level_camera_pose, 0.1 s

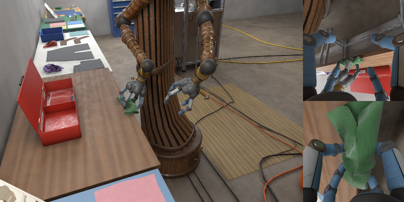R -174 743 1209, -47 87 -18, 82 35 -46, 55, tips 0 -38 177, 36 1 176, 1 36 177, -34 0 176. L 116 667 1104, -55 82 16, 36 40 -84, 119, tips 0 70 179, 70 0 179, 0 -69 179, -69 0 179. Base. Camera 1599, -2 51 86, 100 3 0
R456686552453587482582535454055t500500500i500500500m500500500r500500500 L529667526445582516536540416119t500500500i500500500m500500500r500500500 B500500500

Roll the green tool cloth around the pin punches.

R457686552451585482581536454023t500512496i482500493m500483493r516500494 L529667526445582515536540416119
